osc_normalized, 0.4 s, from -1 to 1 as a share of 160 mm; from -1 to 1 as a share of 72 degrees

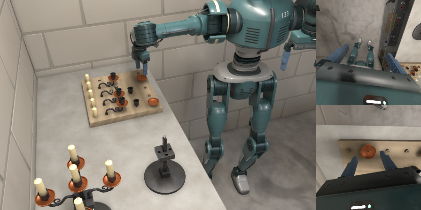R -102 -532 959, 0 1 -100, 90 43 0, 66. L 417 -4 1257, 0 0 -100, 0 -100 0, 110. Base. Camera 1214 -563 1780, -77 7 -63, 10 99 -2

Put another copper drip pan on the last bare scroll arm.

[0.009, -0.017, -0.194, -0.007, 0.001, 0.007, -0.21, 0.000, 0.000, 0.000, 0.000, 0.000, 0.000, -1.00, 0.000, 0.000, 0.000]
